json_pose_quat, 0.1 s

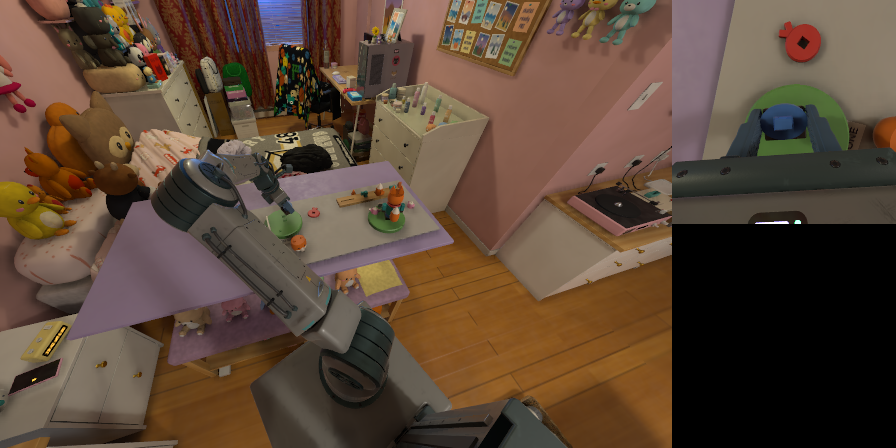R 620 -122 86, 1 -36 -93, -100 -2 0, 45. Camera -12 104 680, 55 -40 -73, -59 -81 0
{"arm": {"position": [0.620, -0.122, 0.086], "rotation": [0.126, 0.702, -0.689, 0.130], "gripper": 0.045}}

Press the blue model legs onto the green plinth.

{"arm": {"position": [0.620, -0.104, 0.077], "rotation": [0.140, 0.622, -0.762, 0.116], "gripper": 0.031}}
